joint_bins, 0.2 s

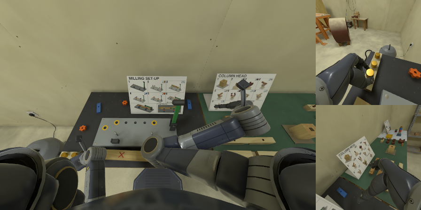R joints -58 53 89 140 -36 -74 22, 400 -340 302, 63 11 -77, 17 -98 0, 96, tips 15 -12 123, 21 106 124, 4 106 125, -13 107 122, -28 104 102. L joints 14 -31 8 112 -46 -68 134, 227 444 50, 46 36 -81, 62 -78 1, 11, tips 15 -28 124, 15 -65 125, 7 -44 67, -10 -40 59, -21 -40 54. Torso joints 714. Base. Head 0 54. Camera 104 1 716, 58 0 -81, 0 -100 0

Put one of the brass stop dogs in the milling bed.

128 128 128 128 128 128 128 255 128 128 128 128 128 128 128 128 128 128 128 128 128 128 128 124 136 124 147 132 113 105 0 128 128 128 128 128 128 128 128 127 128 128 127 128 128 127 128 128 128 128 128 128
